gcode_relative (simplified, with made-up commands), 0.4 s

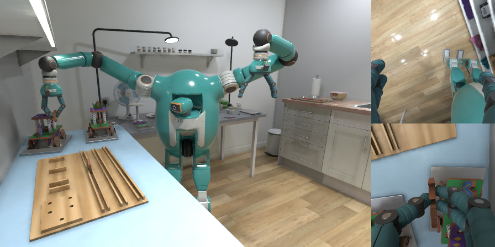R 260 -641 195, 0 -1 -100, 37 -93 1, 2, tips 0 -10 146, 12 9 147, -12 9 147. L 316 313 299, 0 0 -100, 0 -100 0, 126, tips 0 75 145, 12 -74 147, -12 -74 147. Base. Camera 1286 15 414, -97 -2 -25, -2 100 0

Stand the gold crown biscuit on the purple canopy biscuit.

T1 G91 G1 X-55.5 Y-69.8 Z23.4 A-0.7 B0.1 C-3.0 S0.0
